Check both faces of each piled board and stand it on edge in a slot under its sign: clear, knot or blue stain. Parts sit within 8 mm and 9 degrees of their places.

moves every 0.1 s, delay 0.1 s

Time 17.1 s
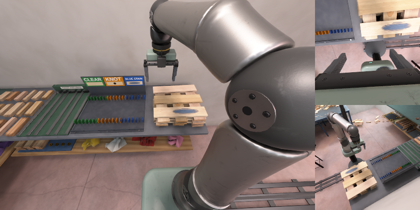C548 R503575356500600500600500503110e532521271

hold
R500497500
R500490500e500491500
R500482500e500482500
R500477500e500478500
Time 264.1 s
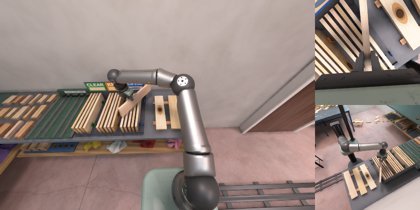C548 R452638388516596521585497448015e527573344

R456496472499495500500
R454498476500493500500
R452499480500491500500
R450499482501489500500
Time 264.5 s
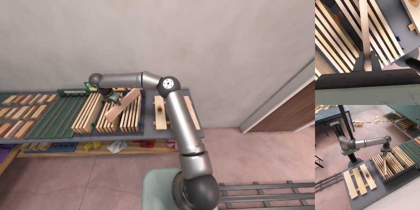C548 R430637374514597520590496456015e512574342

R449500485502488501500
R449501488502487502500
R448503494502486503500
R447504498502486503500
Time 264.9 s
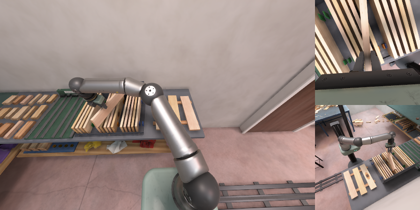C548 R408637368508597524596498474015e494579336

R449505502502485504500
R452507507503485505500
R460513513503487506500
R468521515503490506500
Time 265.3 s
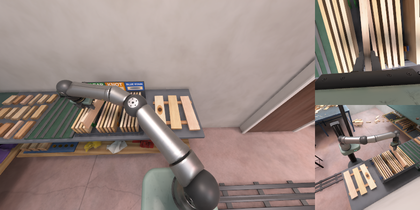C548 R386640370496596527600505496015e476588328

R483531514502495504500
R495537510
R500534507
R501528505
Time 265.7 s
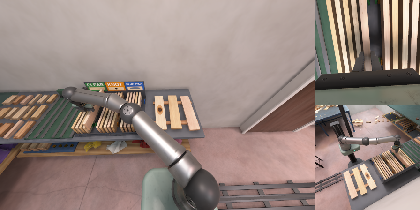C548 R379655375490596528600509503015e470598326

R500523503
R500519502
R499515501501500498500
R499511501501500497500
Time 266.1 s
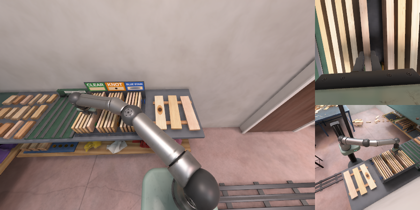C548 R379664376490595528600509503015e469604327

R499508500500500497500
R500505500500500498500
hold
R501503500
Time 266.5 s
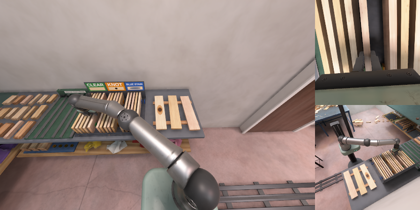C548 R379667376493596528600506503015e465607323

hold
hold
R501504500500500499510
R501504500500500499506
hold
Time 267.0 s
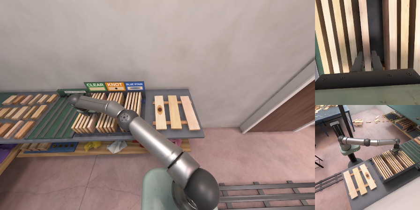C548 R379668376494596528600506503025e465607323

hold
R500498499
R499495500
R500487500
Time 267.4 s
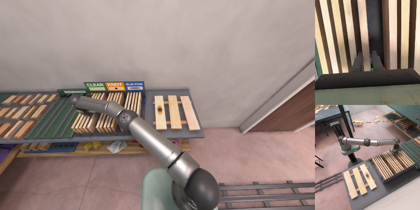C548 R379668376494596528600505503021e465608323

R501477500500500501500
R504475502500501503500
R507483503500502505500
R511490504501504506540
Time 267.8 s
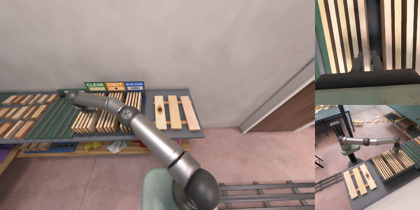C548 R380659376492595529600508502021e467603324

R515492504501504508540e537486529
R518493503501504509540e541485528
R521493505502504510540
R523494504502504511533
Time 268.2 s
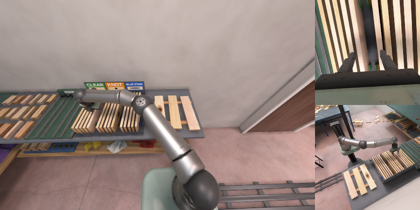C548 R386656378483594531598519496063e482596336

R527494505501505512500
R531494506501505513500
R534494505502504513500
R538494505502504514500e558488513
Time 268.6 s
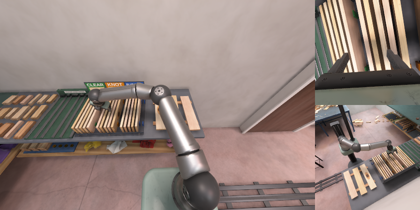C548 R399653380467587537592539490096e504588345

R542494505502504515500e562490510
R546495506502503516500e566492506
R549495505502502516500e568497502
R551496505502502515500e569504499
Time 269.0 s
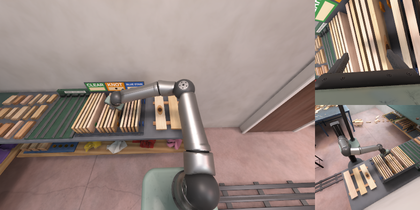C548 R418650383450576542580559487096e531583349

R551496505502502514500e569510495
R551496504502501514500e568520492
R551497504502500514500e570526487
R553497504501499514500e568529481
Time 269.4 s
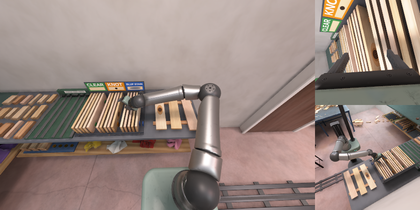C548 R441648384436562546564576488096e561587346

R553498504501498513500e565529475
R553499503501498512500e561524469
R553499502501498511500e553518465
R552499502501497511500
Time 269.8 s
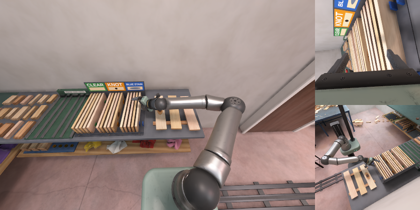C548 R465648385424547545549587491096e590599335

R550500502501497510500
R548501502501497509500
R545501501500496508500
R544502501500496508500
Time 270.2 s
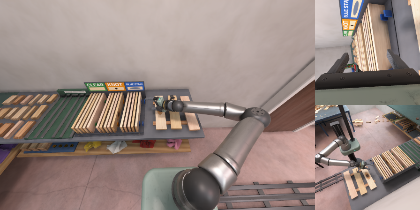C548 R487647386416535542536593494096e608600319

R542502500500496507500
R543502500500495506500
R543502500500495506500
R544503500500495506500
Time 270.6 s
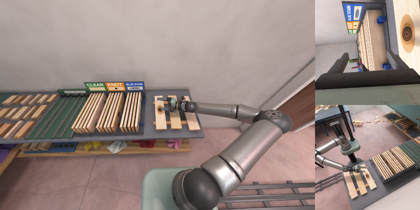C548 R506648386410526536526596497096e614591309

R545503499500494506500
R546504499500494506500
R547505499499494505500
R549505498499493505500
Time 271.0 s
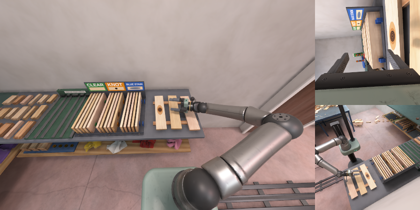C548 R526650385406517529518598498096e616589303

R549506497500492504500
R550508497500492503500
R551509497500492503500
R551510497499492502500
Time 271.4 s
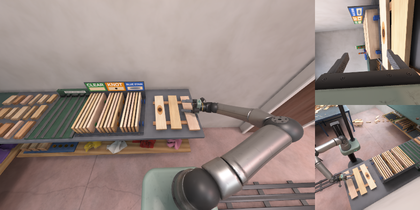C548 R548653384402513518513599499096e618592301

R551511496499491501500
R550512496500491500500
R549514496500491499500
R544514496499492499500
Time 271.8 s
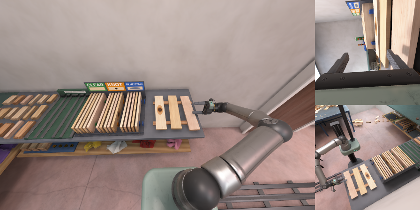C548 R568657382401511506511599500096e618600304

R535512497499494498500
R524509498500495498500
R513505499
R506503500
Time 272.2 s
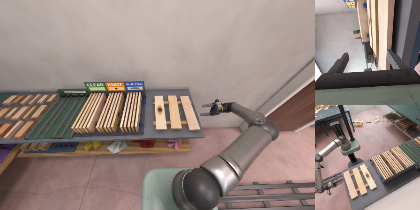C548 R585662380401514496514599500096e617608309

hold
hold
hold
hold
R498503500
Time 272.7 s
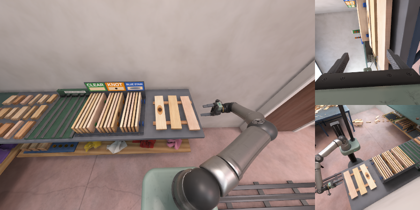C548 R586663380401514496514599500096e617610309

R495508500
R488516499500499500500
R481520499
R477515499
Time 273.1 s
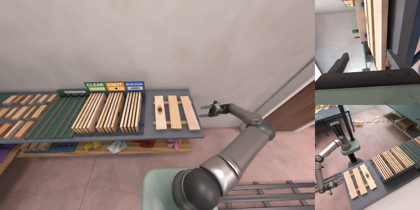C548 R584666380401514495514599500096e616611310

R477506498
R480501498
R484500499
R489500500
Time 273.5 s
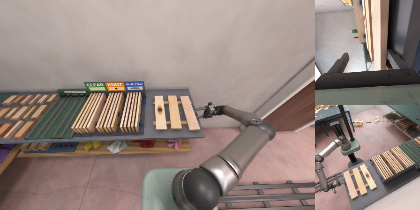C548 R573670380401514495514599500096e616611310

R494500500
hold
hold
R500500500500500500460
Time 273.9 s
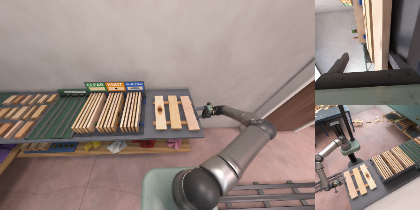C548 R571671379401514495514599500096e616610310

hold
hold
hold
R500500500500501499489
